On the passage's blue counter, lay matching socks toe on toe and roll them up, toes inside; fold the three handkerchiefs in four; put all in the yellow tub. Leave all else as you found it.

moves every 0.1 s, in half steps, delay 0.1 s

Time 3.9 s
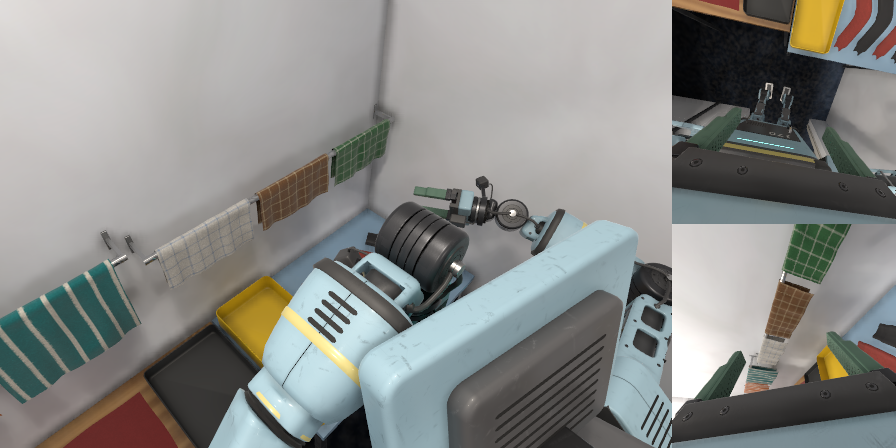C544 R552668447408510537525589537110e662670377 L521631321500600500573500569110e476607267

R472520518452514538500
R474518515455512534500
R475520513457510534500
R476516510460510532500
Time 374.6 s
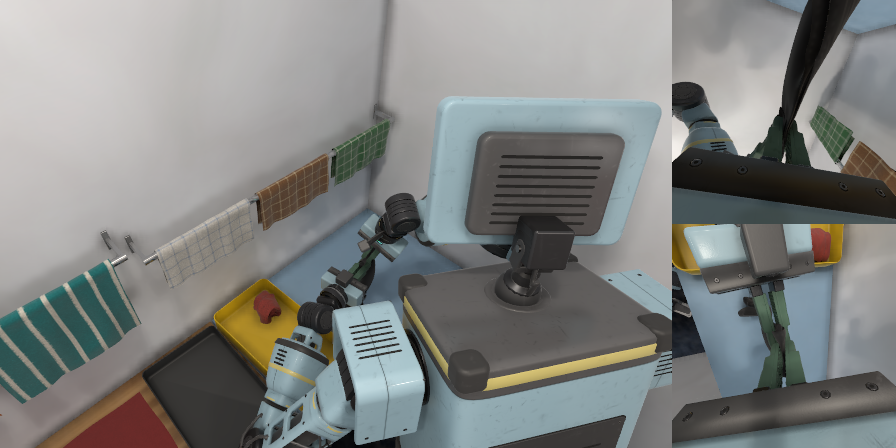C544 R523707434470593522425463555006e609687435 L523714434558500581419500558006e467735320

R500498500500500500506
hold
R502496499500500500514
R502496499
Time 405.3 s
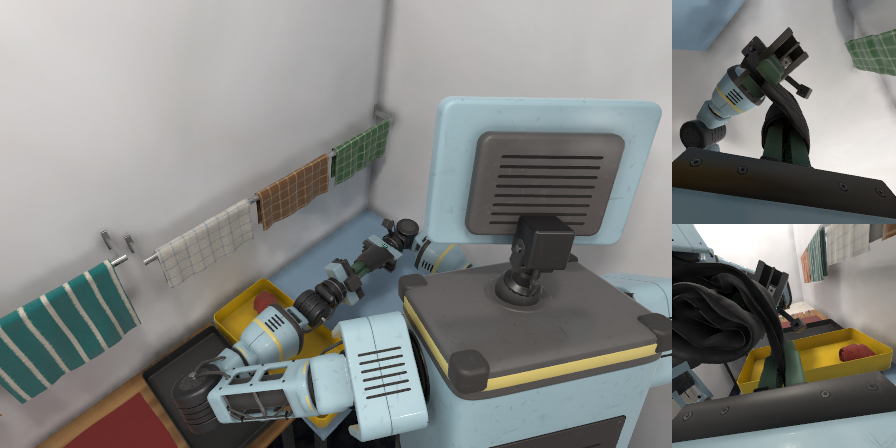C544 R518724434428500431431500572006e611723416 L527710434571495571458417536006e440703336

L498498501526496521500
L500498500514498510500
L500498500
hold
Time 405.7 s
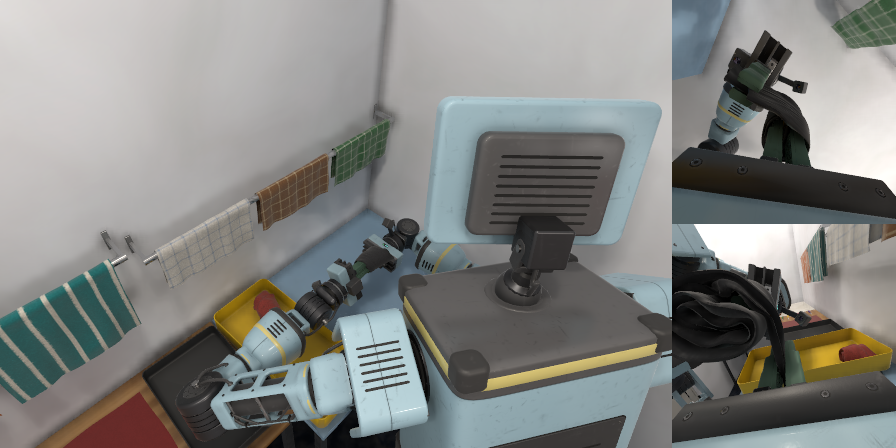C544 R518723434428500431431500572006e611723417 L527710434569493572470407520006e441706335

hold
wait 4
R500500500
R500498500
R500496500
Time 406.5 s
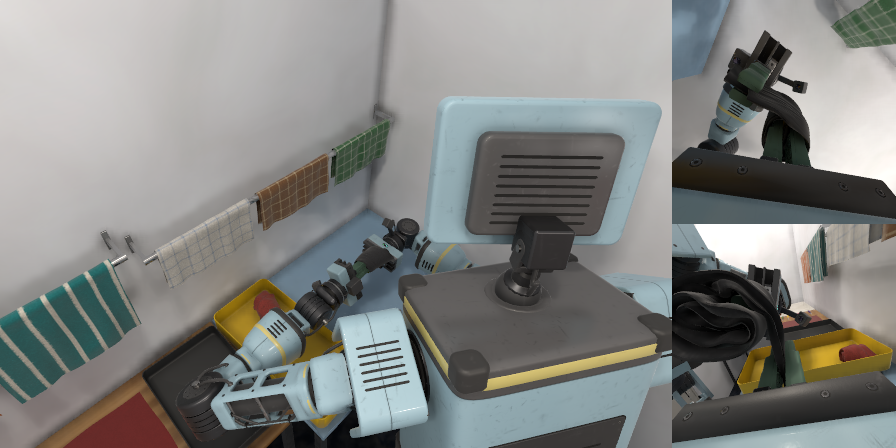C544 R518723434428500431431500572006e611723417 L527710434569493572470407520006e441706335

R500494500
R500494500
R500494500
R500496500
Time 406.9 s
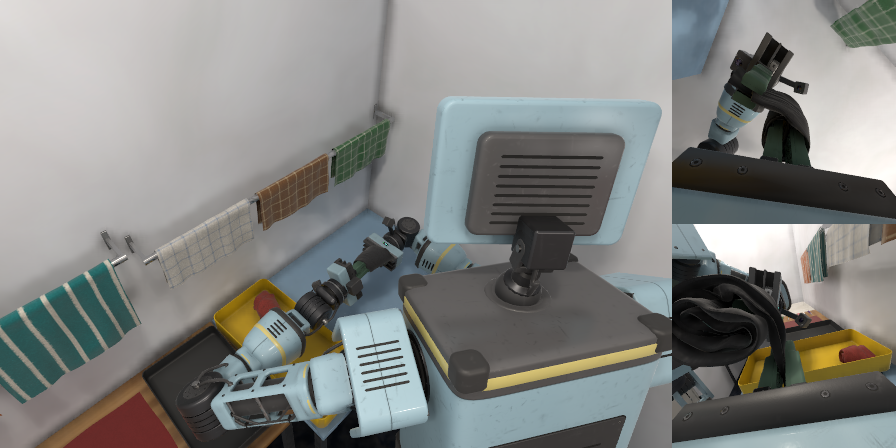C544 R518722434428500431431500572006e611723417 L527709434569493572470407520006e441706335

hold
hold
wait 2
R500502500500500500510
R500504500500500500521
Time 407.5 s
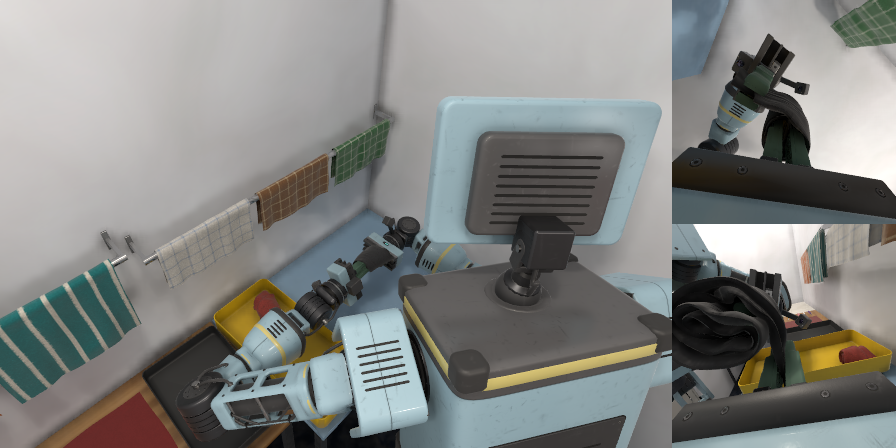C544 R518722434428500431431500572008e612723417 L527709434569493572470407520006e441706335

R501504502
R503502501500500500513
R503500501
R503500501501500502511
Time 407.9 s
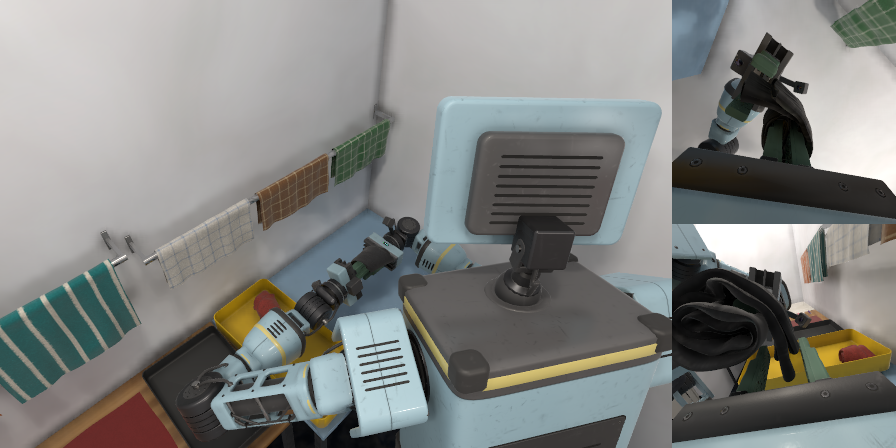C544 R518722434428500431431500572039e612723417 L527709434569493572470407520006e441706335

R503498503510500509500
R503496503518500517510
R505494503522500522500
R506492500523500524510
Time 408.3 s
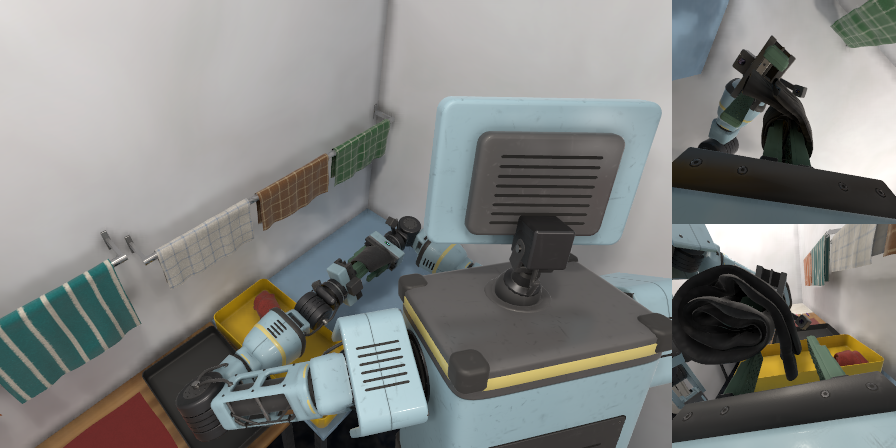C544 R519722435428500431431487571060e612723417 L527709434569493572470407520006e441706335

R506490500523500524500
R507488502523500524511
R509486501524498521500
R509486501524498521510
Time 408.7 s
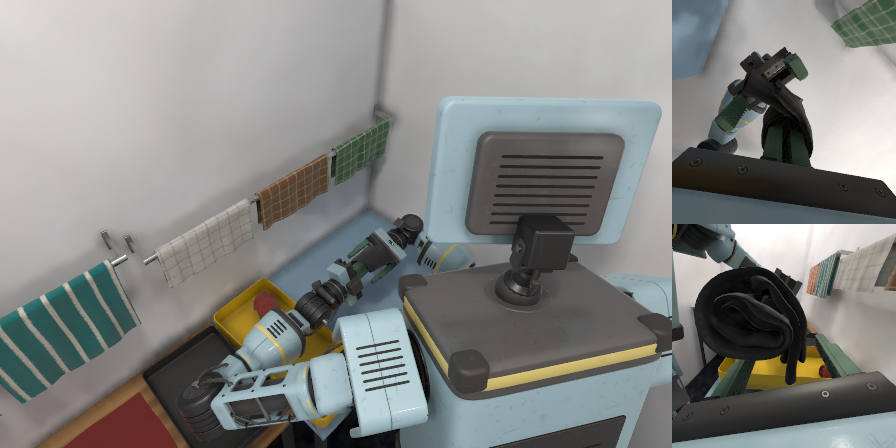C544 R520719435428500431435463567082e613724417 L527709434569493572470407520006e441706335

R508486499523500524500
R508488499521500525500
R508488499522500522500
R506488500522500522500
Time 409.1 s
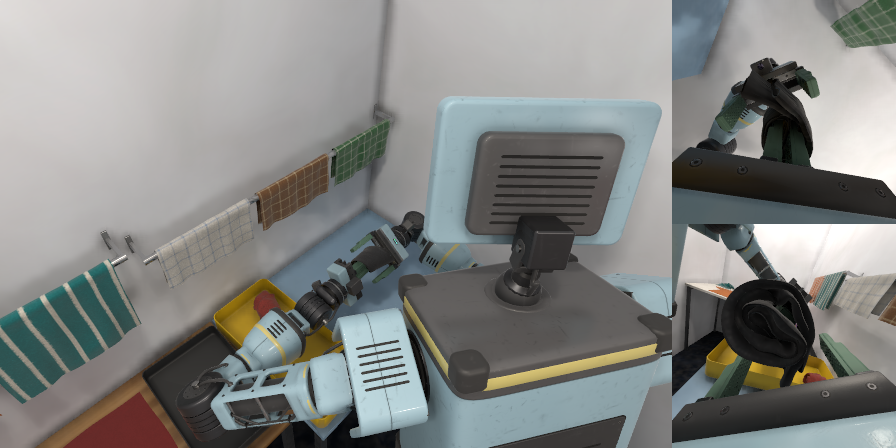C544 R522717435428500430443442558092e614724416 L527709434569493572470407520006e441706335

R506488500522500522500
R508488499522500522500
R508488499522500522500
R508488499520500523500
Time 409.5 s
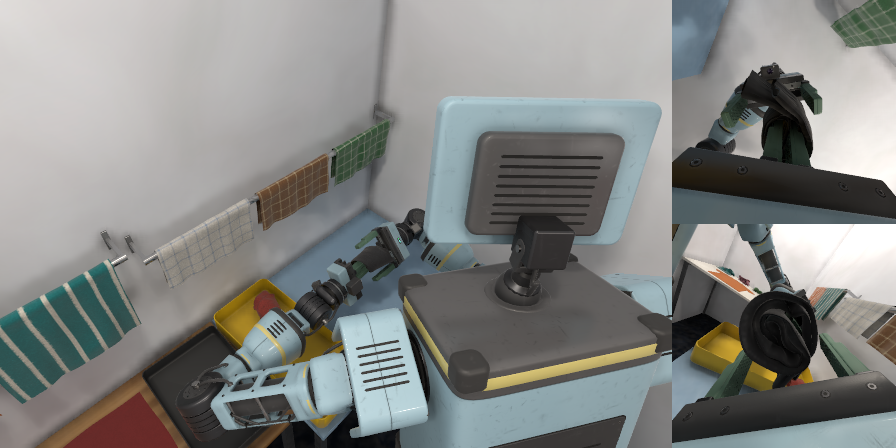C544 R524714435428500431454425547092e615725416 L527709434569493572470407520006e441706335

R508486499520500521500
R508486499522500520500
R508486497522500522500
R508488497522498522500
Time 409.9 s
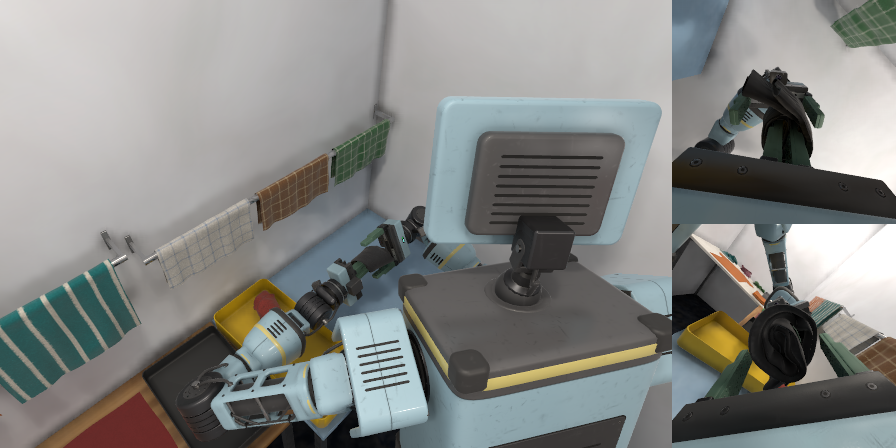C544 R526711434428500431467412534092e615726416 L527709434569493572470407520006e441706335

R508488497522498522500
R508488499520500521500
R506492498513500513500
hold
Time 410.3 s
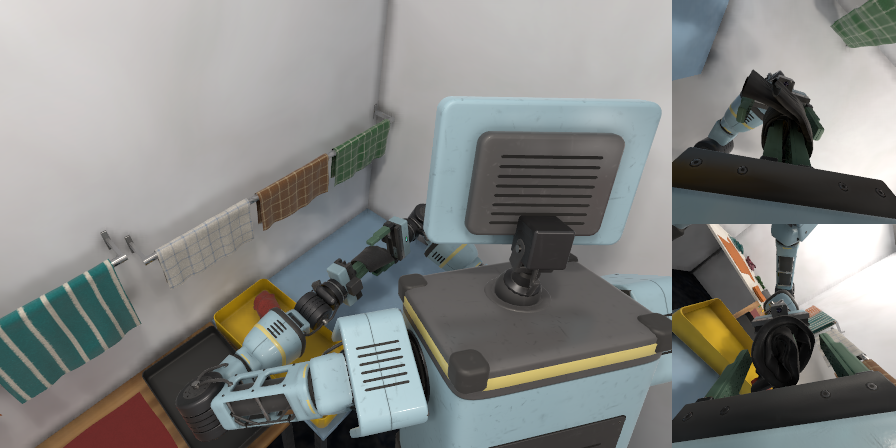C544 R527709434428500430481404519092e616726415 L527709434569493572470407520006e441706335

hold
hold
hold
R500500500500500500497
hold
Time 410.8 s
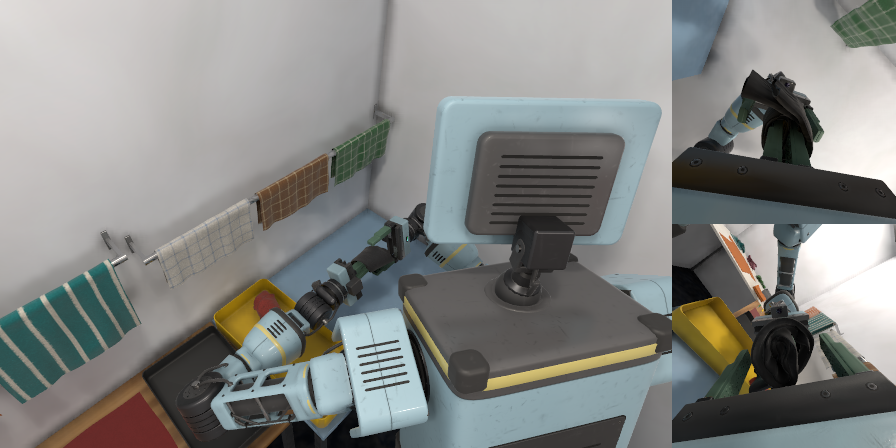C544 R527708434428500430482403518092e616726415 L527709434569493572470407520006e441706335

R500500500500500500497
hold
R500500500498500501497
hold
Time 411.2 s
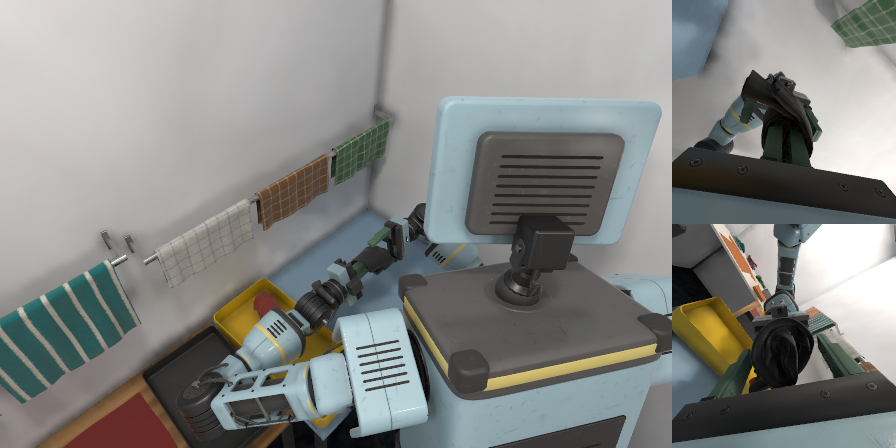C544 R527708434428500430482403518083e616726415 L527709434569493572470407520006e441706335

R500500500500500500497
hold
R500500500500500500497
hold
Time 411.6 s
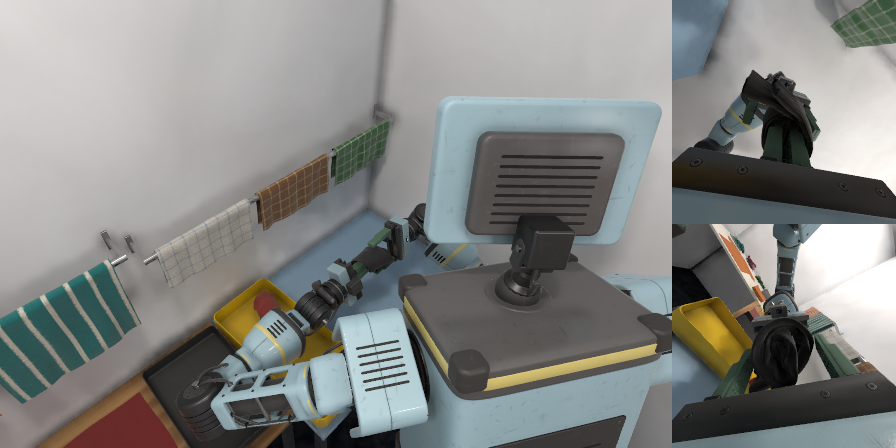C544 R527708434428500430482403518077e616726415 L527709434569493572470407520006e441706335

R502500499500500500497
hold
R500500500500500500497
hold
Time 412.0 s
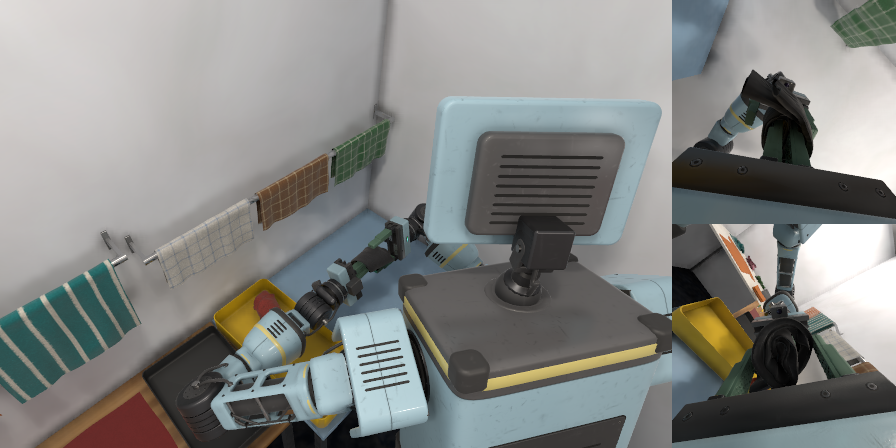C544 R528708434428500430482403519071e616726415 L527709434569493572470407520006e441706335

R500500500500500500497
hold
R500500500500500500497
hold
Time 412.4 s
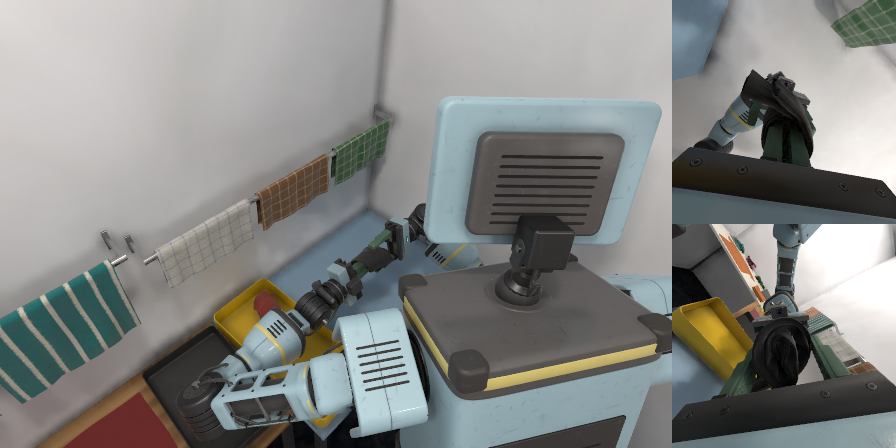C544 R528708434428500430482403519065e616726415 L527709434569493572470407520006e441706335

R500500500500500500497
hold
R500500500500500500497
hold
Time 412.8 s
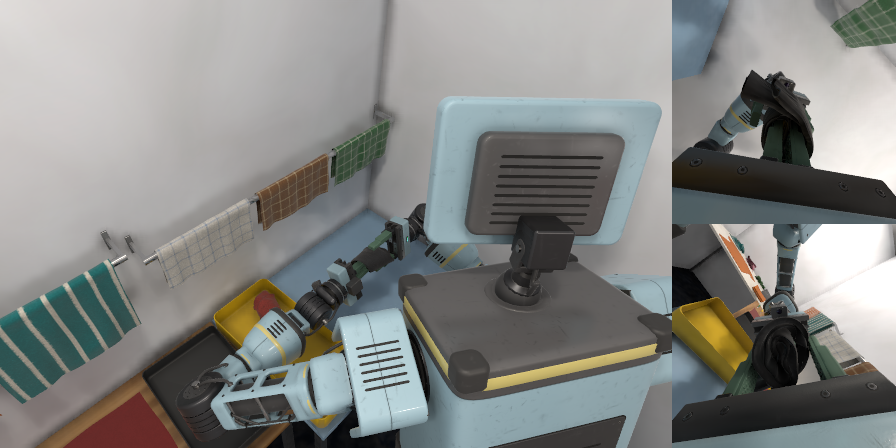C544 R528708434428500430482403519059e616726415 L527709434569493572470407520006e441706335

R500500500500500500497
hold
R500500500500500500497
hold
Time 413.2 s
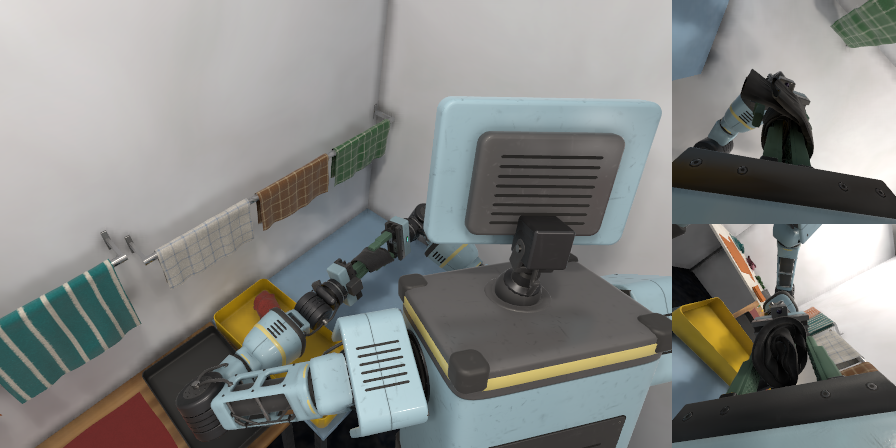C544 R528708434428500430482403519053e616726415 L527709434569493572470407520006e441706335

R500500500500500500497
hold
hold
hold
R500500500500500500497
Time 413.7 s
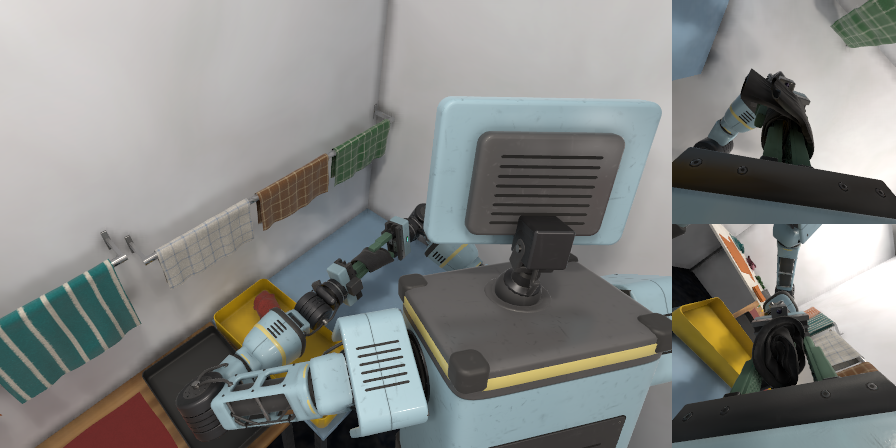C544 R528708434428500430482403519050e616726415 L527709434569493572470407520006e441706335

R500500500500500500509
R500500500500500500497
hold
R500500500500500500497
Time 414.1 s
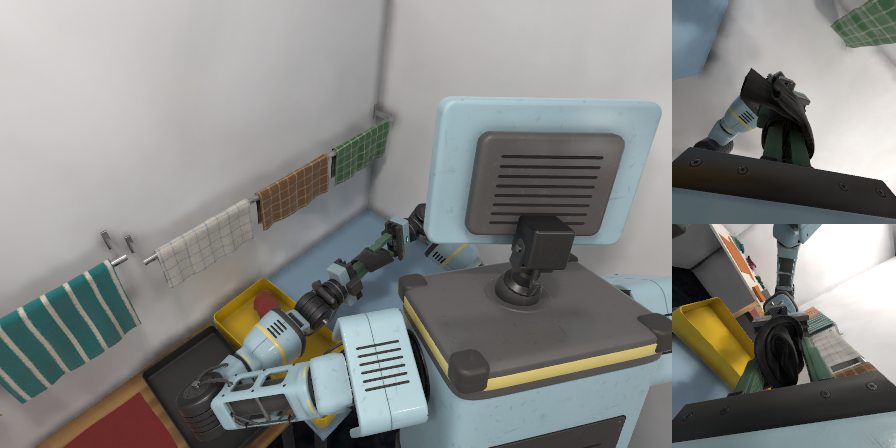C544 R528708434428500430482403519044e616726415 L527709434569493572470407520006e441706335

hold
R500500500500500500497
hold
hold
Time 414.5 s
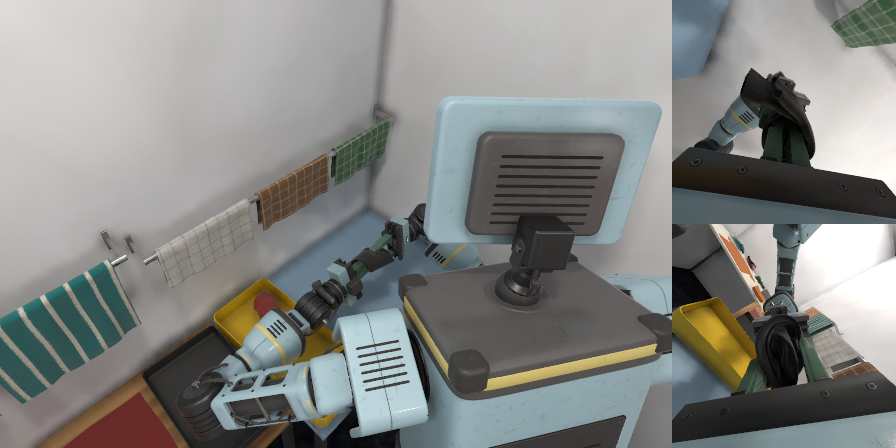C544 R528708434428500430482403519039e616726415 L527709434569493572470407520006e441706335

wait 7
L500500500500500500504
hold
hold
R500500500500500500496 L497500497
R500500500500500500509 L494500494
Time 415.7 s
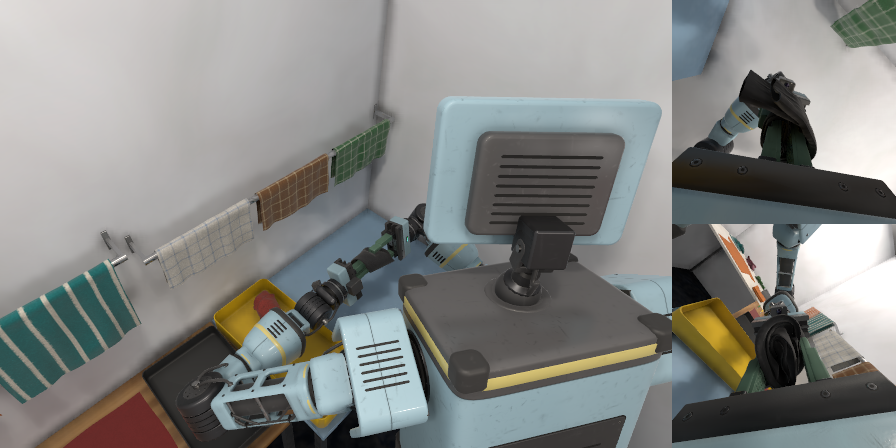C544 R528708434428500430482403519040e616726415 L527709434569493572470407520008e441706335

R500500500502500499497 L493500492
L492500490
R503500503 L490500491
L490502491
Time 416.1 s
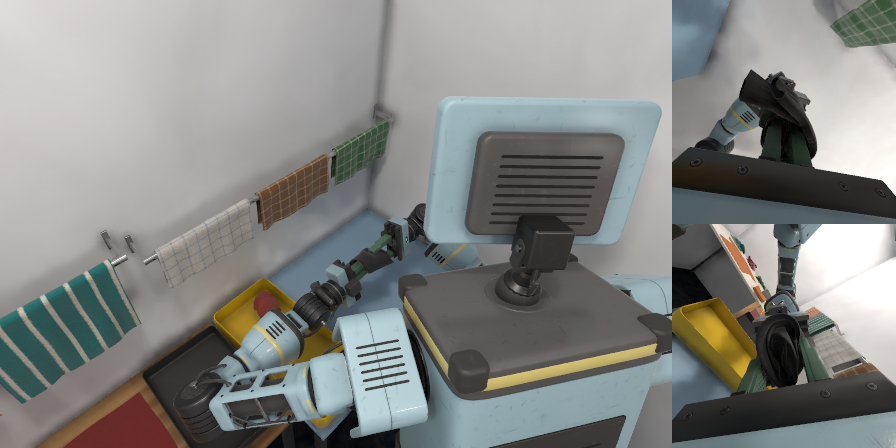C544 R527708433429500430481404518039e616726415 L526709433569493572470407520008e440705334

L490502491
R500500500501500502497 L493502492
L496500495
R500500500500500500497
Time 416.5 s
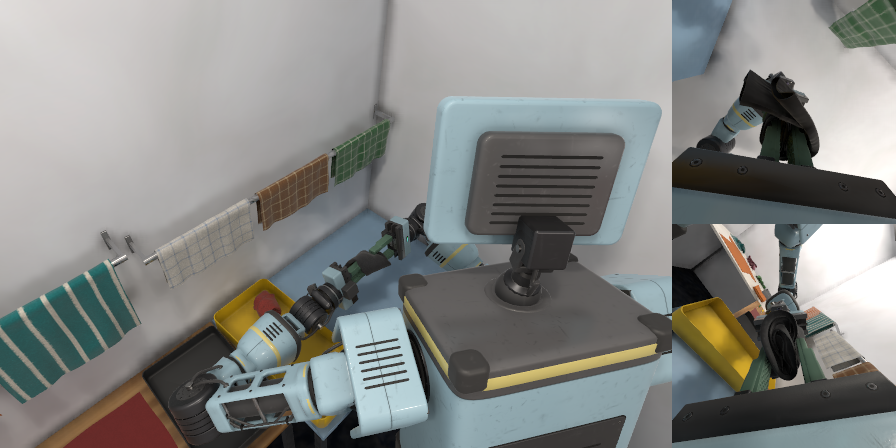C544 R528708434428500430482403518034e616726415 L524710431569493572470407520010e439702332

hold
R500500500500500500497
hold
R500500500500500500497
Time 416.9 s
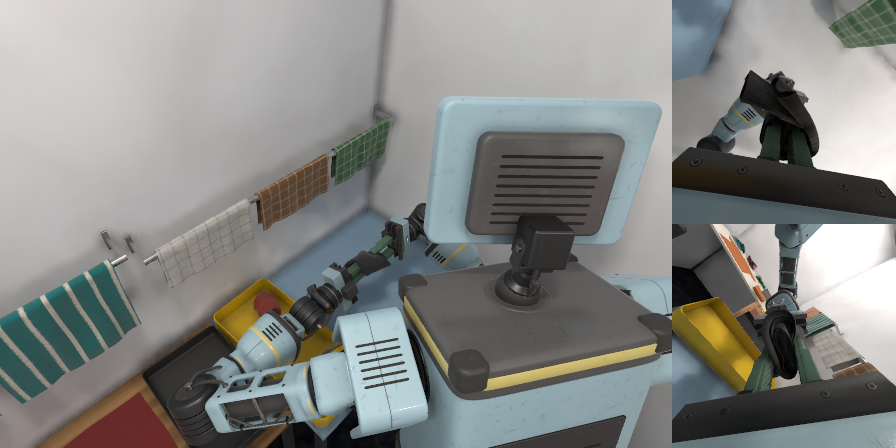C544 R528708434428500430482403518028e616726415 L524710431569493572470407520010e439701331

hold
R500500500500500500497
hold
R500500500500500500497
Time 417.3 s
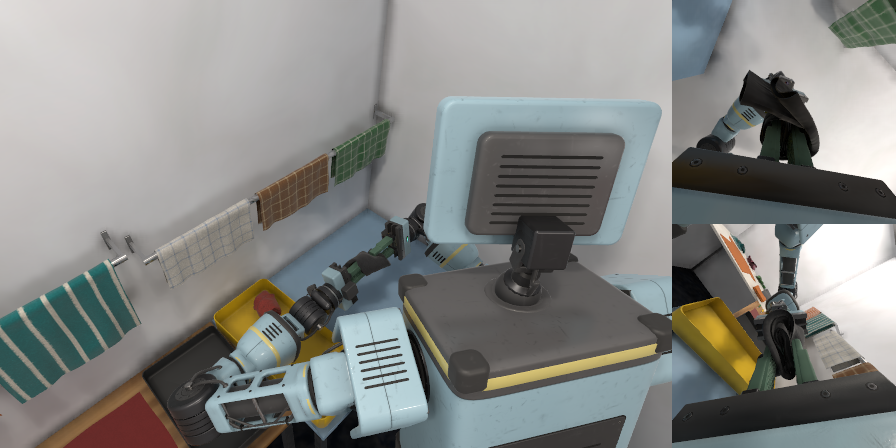C544 R528708434428500430482403518022e616726415 L524710431569493572470407520010e439701331

hold
R500500500500500500497
hold
R500500500500500500497
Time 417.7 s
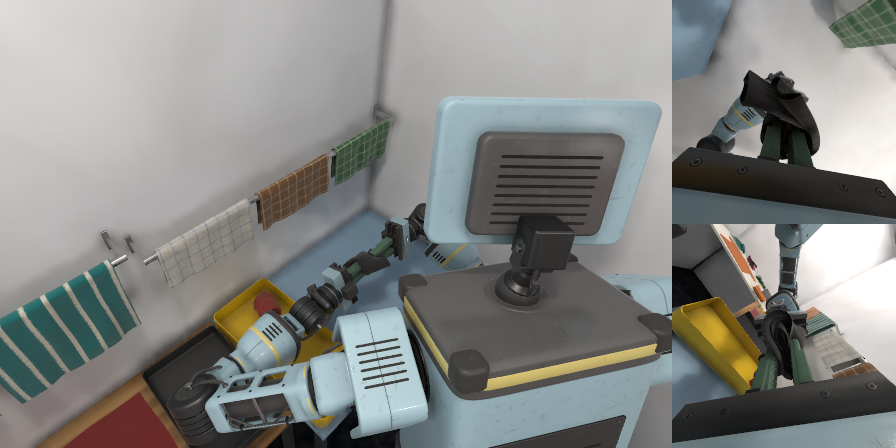C544 R528708434428500430482403518017e616726415 L524710431569493572470407520010e439701331

hold
R500500500500500500497
hold
R500500500500502500497
hold
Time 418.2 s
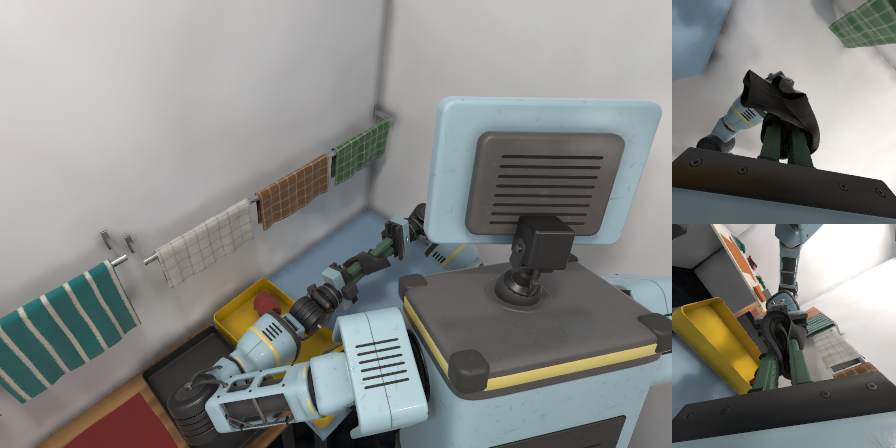C544 R528708434429501430482403518014e616726415 L524710431569493572470407520010e439701331

R500500500498500501497
hold
R500498500500500500497
hold
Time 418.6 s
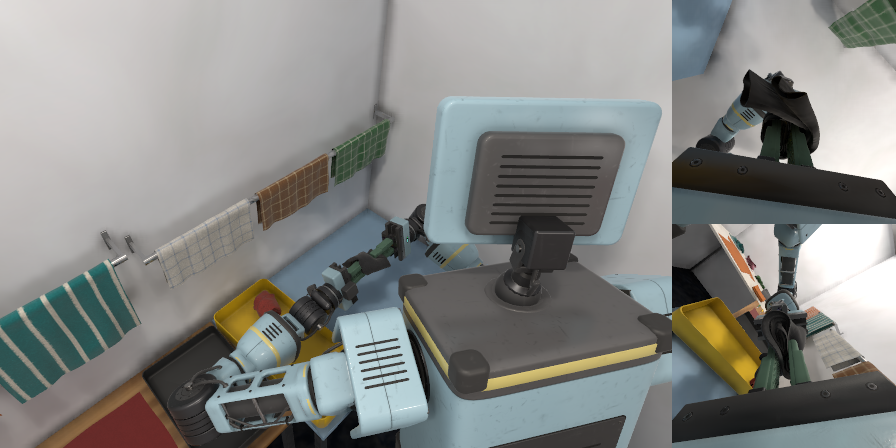C544 R528709434428500430482404519013e616727415 L524710431569493572470407520010e439701331

R500500500500500500497
hold
hold
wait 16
R497504503 L491504499
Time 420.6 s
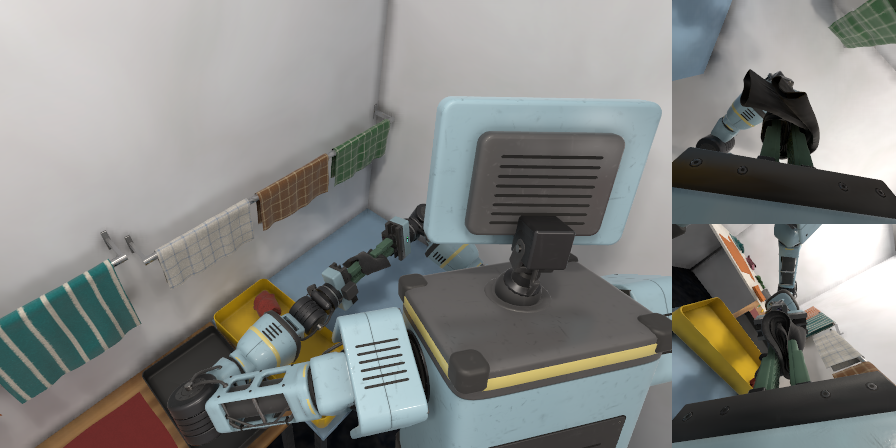C544 R528708434428500430482404519012e616727415 L524710431569493572470407520010e439701331

R492508509 L482510498
R491510511500500500497 L480512498
R493510511 L480512498
R495510510 L480512496
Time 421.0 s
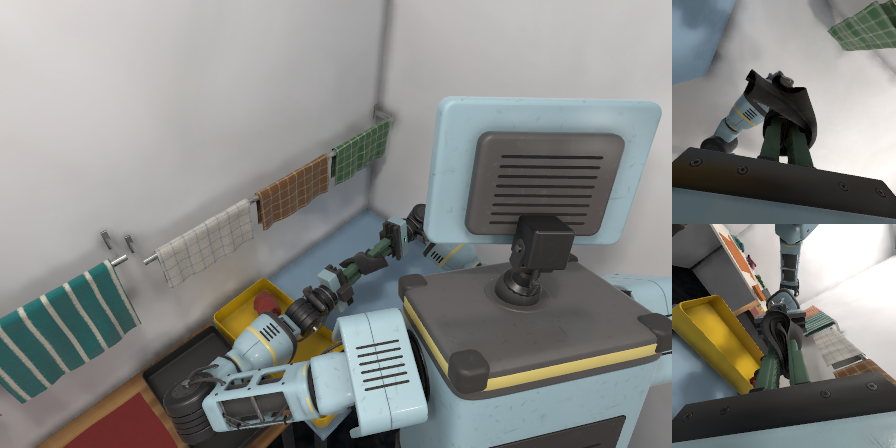C544 R526710435428500430482403519012e615725416 L521711430569493572470407520010e438699331

R493510511500500500497 L480512496
R493510511 L480512498
R492510509 L480512498
R492510509 L482512498
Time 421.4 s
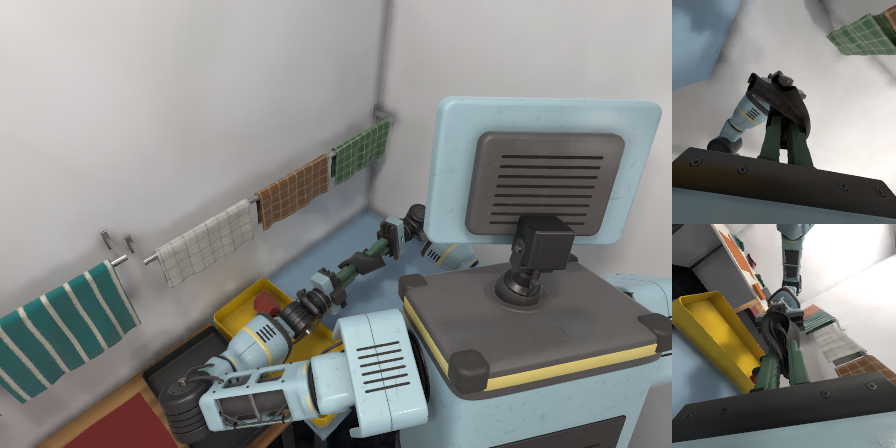C544 R525712438428500430482404519011e613723417 L517714430569493572470407520010e437695330

R492512509 L482510498
R492518507 L480510498
R493524504 L480510498
R492528503 L484504497
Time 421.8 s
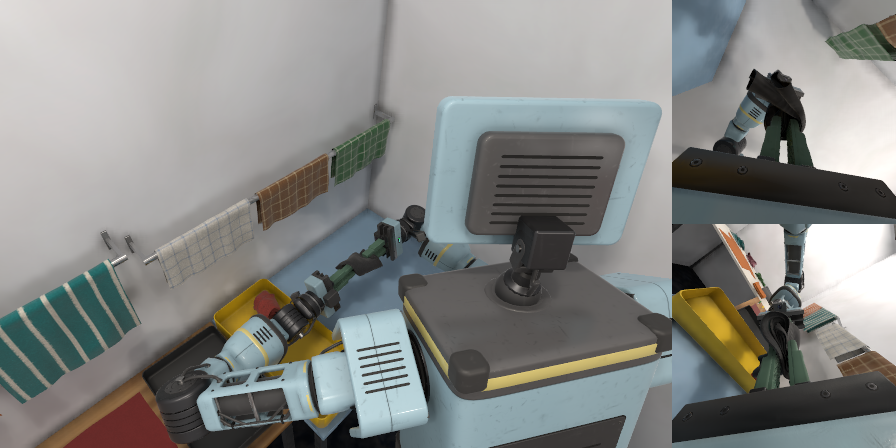C544 R523716439428500430482403519011e611722418 L513716429569493572470407520010e436693329

R492528503 L486496496
R492526503 L486490496
R492526503 L486490496
R492528503 L488490496
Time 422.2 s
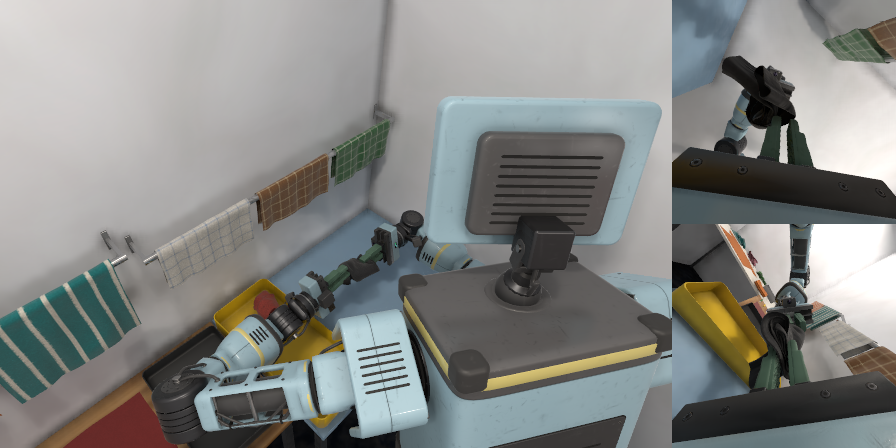C544 R522721440428500430482404519011e609721418 L509715429569493572470407520010e435690328

R492528503 L488492496
R492528503 L486490496
R492528503 L486492496
R492528503 L485492494
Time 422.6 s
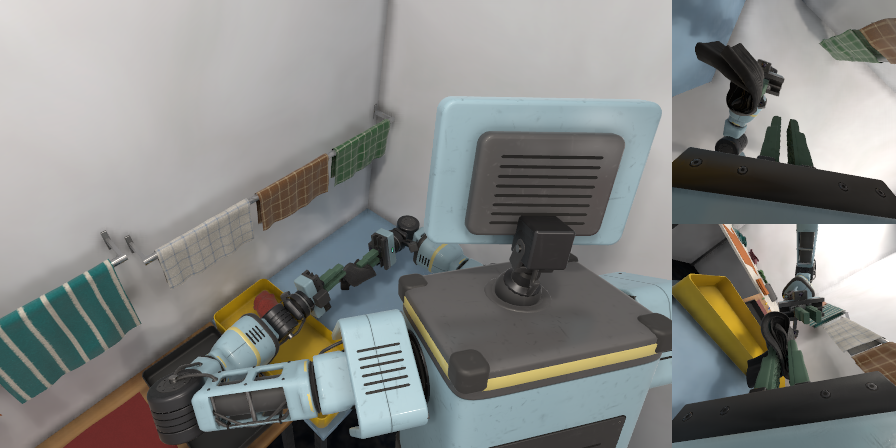C544 R520728440428500430482404519011e607719418 L506713428569493572470407520010e434687327

R494524502 L488492496
R496516501 L493494498
hold
hold
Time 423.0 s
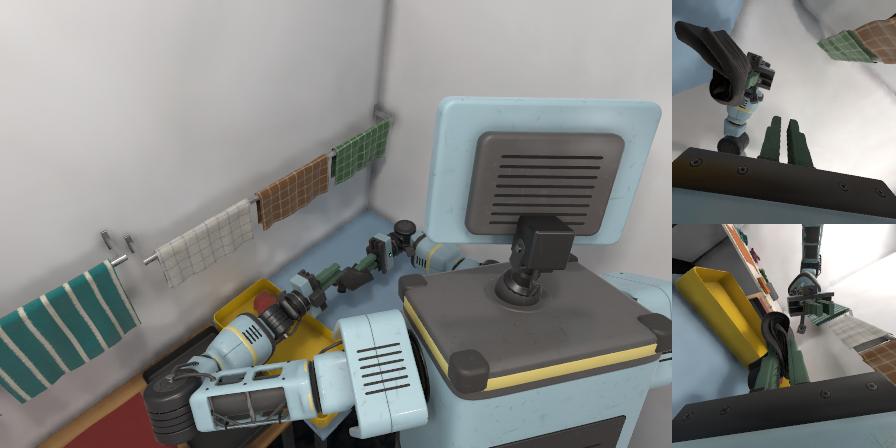C544 R519732440428500430482404519011e604716419 L504712427569493572470407520010e434684326

hold
hold
hold
hold
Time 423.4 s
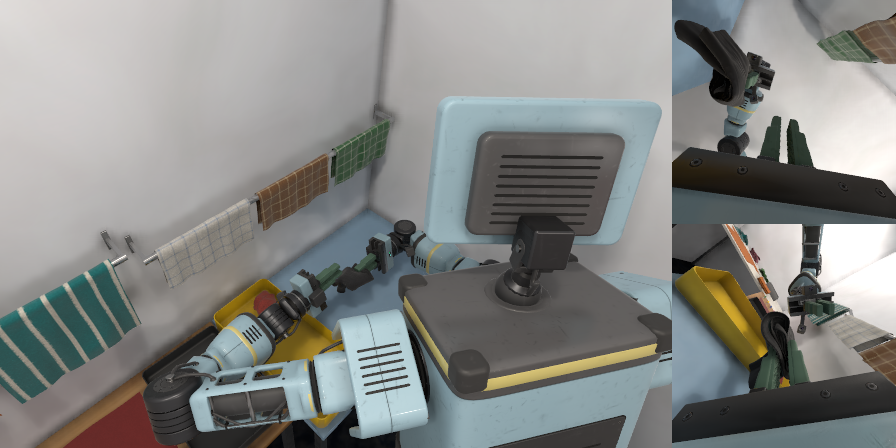C544 R519732440428500430482404519011e604716419 L504712427569493572470407520010e434684326

hold
hold
hold
hold
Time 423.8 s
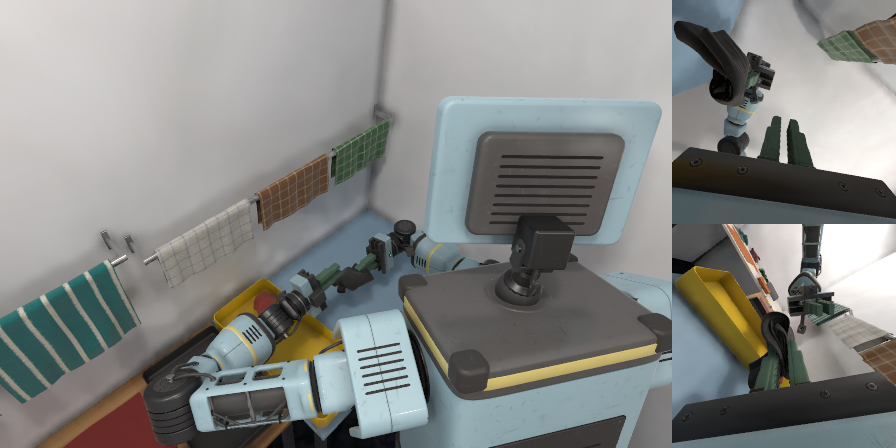C544 R519732440428500430482404519011e604716419 L504712427569493572470407520010e434684326

hold
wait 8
L498500501500498500500
L498502507496498499500
L498502513493496498500
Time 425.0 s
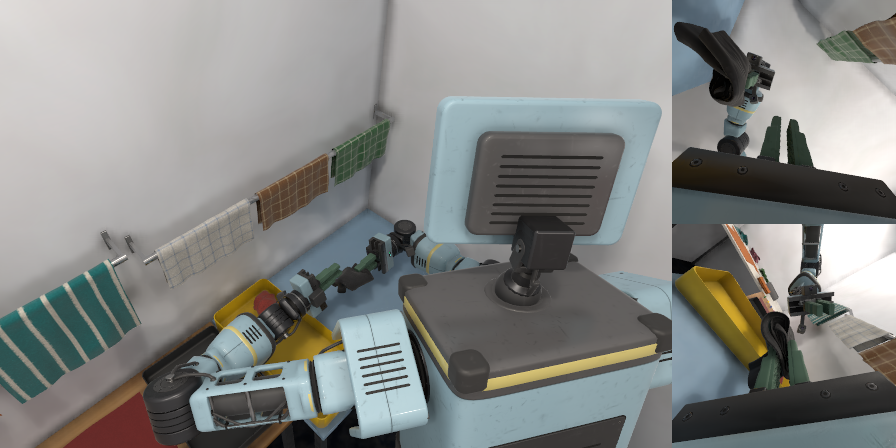C544 R519732440428500430482404519011e604716419 L504712427569493572470407520010e434684326

L496502520489494498500
L494504527485492499500
L492504532482490498500
L491506537477488495500
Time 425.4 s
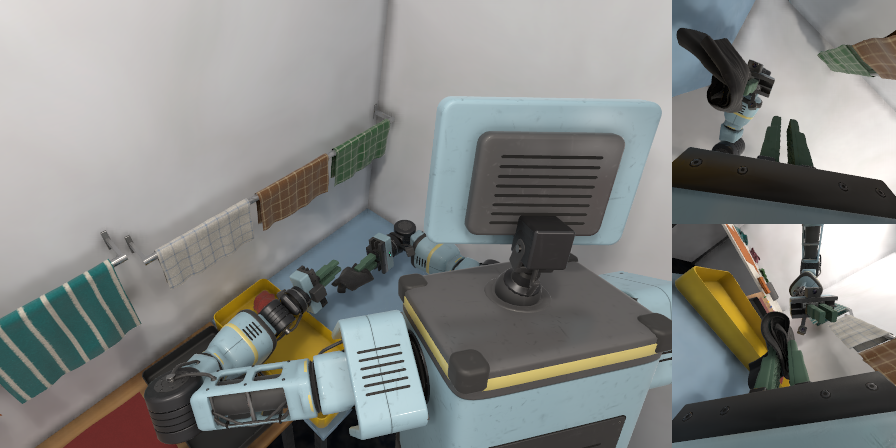C544 R519732440428500430482404519011e604716419 L503713431566498575468409526010e434685327

L490508539475488494500
L491506541471486495500
L491508541468484494500
L492506539465484491500
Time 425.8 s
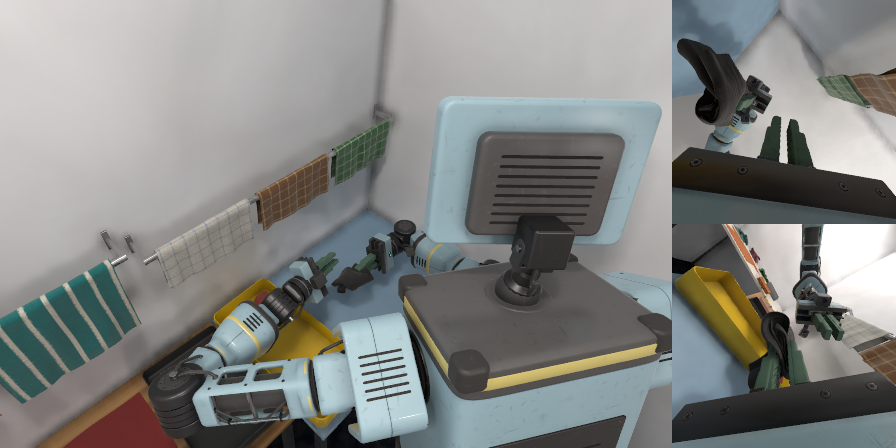C544 R519732440428500430482404519011e604716419 L501714439559510580461416539010e434687330

L495508535463486489500
L496506531461486490500
L499506523459486493500
L501504516458486493500e503504535
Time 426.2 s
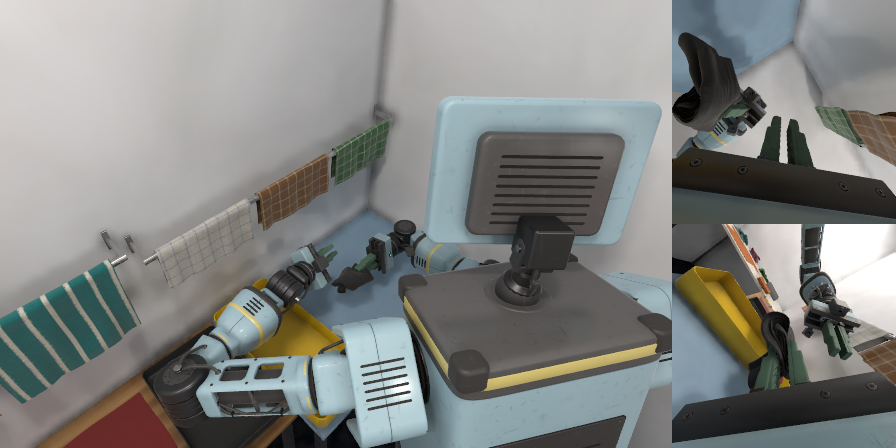C544 R519732440428500430482404519011e604716419 L500716447551528581450433555010e435690336

L508502510457486491500e502500537
L510500503456486494500
L511496494456488496500
L510494486457490498500
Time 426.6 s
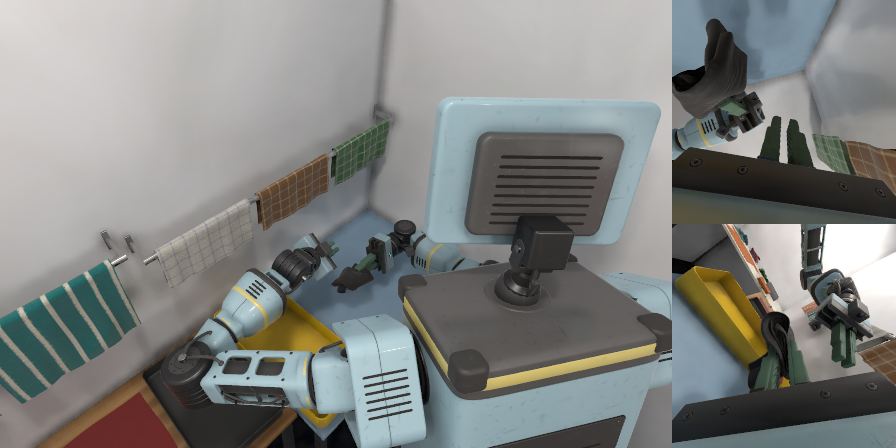C544 R519732440428500430482404519011e604716419 L501716449545550574440455567010e436690344

L510494480460492499500
L510490473460492501500
L511488469461492505500
L507486466464494506500
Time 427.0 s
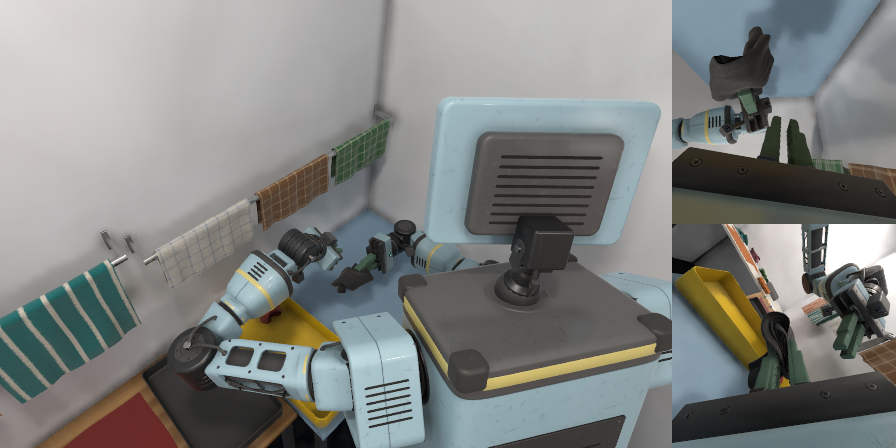C544 R519732440428500430482404519011e604716419 L504714445541570559435478572010e437689352

L505486465468496506500
L501484466471496508500
L501484466473496509500
L498484469478496510500
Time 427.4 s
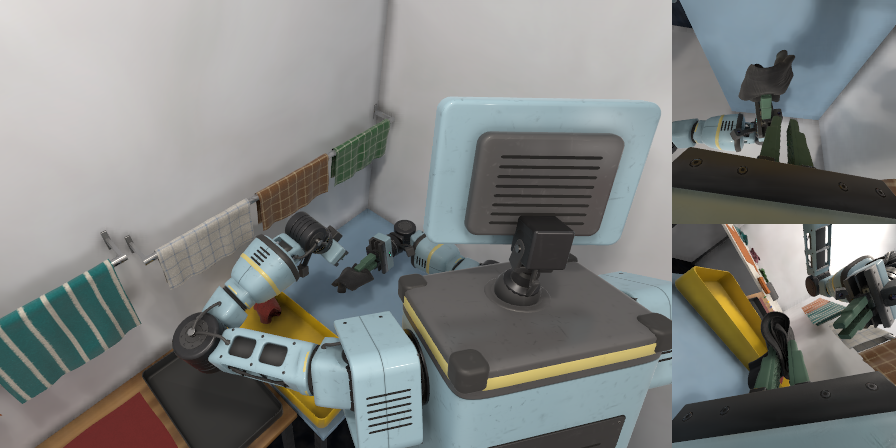C544 R519732440428500430482404519011e604716419 L505711438536584542432493573010e438687358

L497484473482498508500
L497486478484498508500
L496490482487498506500
L498492488493500504500
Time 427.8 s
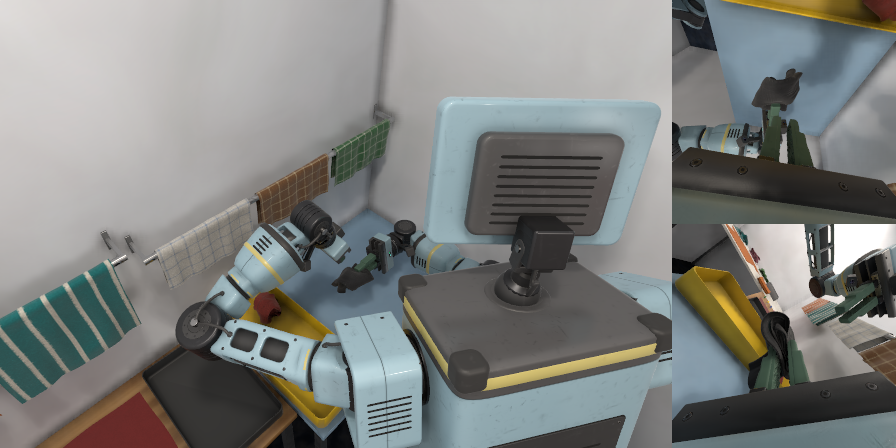C544 R519732440428500430482404519011e604716419 L504708433530590531431498572010e439684363

L499496492497500503500
hold
L500500500498500501500
hold
